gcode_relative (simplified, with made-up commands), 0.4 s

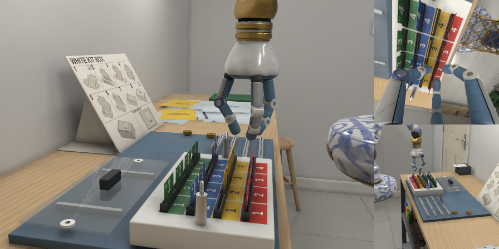R 390 197 159, 0 -1 -100, -97 23 -1, 28, tips 0 -22 146, 19 11 146, -19 11 146. Base. Camera 360 818 298, 21 -95 -21, -97 -22 2

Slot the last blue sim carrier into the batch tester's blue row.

G91 G1 X22.7 Y-71.4 Z-3.3 A0.4 B-0.1 C-40.8 S28.1
